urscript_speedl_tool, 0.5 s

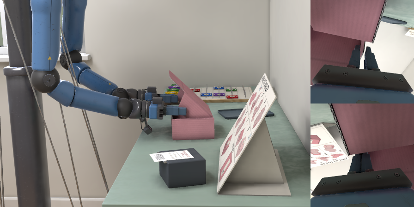R 89 409 1844, 100 6 -7, 8 -4 100, 6. L 66 403 2055, 100 6 0, -1 4 100, 16. Base. Camera 517, -1 20 98, 100 4 0

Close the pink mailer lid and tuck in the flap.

speedl(in_tool([0.000, 0.000, 0.000, 0.00, 0.00, 0.00]), a=5) # right
rq_move(244) # right
speedl(in_tool([-0.171, 0.070, -0.091, -0.36, -0.18, 0.13]), a=5) # left
rq_move(185) # left
set_base([0.000, 0.000, 0.000])
